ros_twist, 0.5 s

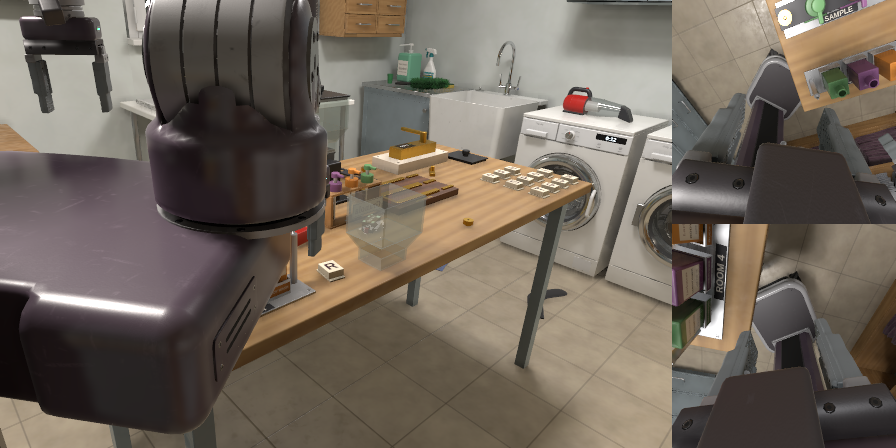R 363 -157 200, 0 0 -100, -24 -97 0, 60. L 402 195 380, 1 -1 -100, 35 -94 1, 74. Base. Camera -281 -310 521, 91 13 -40, 15 -99 3

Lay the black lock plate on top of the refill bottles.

right_twist: {linear: {x: -0.001, y: -0.001, z: 0.000}, angular: {x: 0.00, y: 0.00, z: 0.00}}
right_gripper: {position: 0.060}
left_twist: {linear: {x: 0.000, y: -0.001, z: 0.000}, angular: {x: 0.00, y: 0.00, z: 0.00}}
left_gripper: {position: 0.074}
cmd_vel: {linear: {x: 0.028, y: -0.288}, angular: {z: 0.641}}
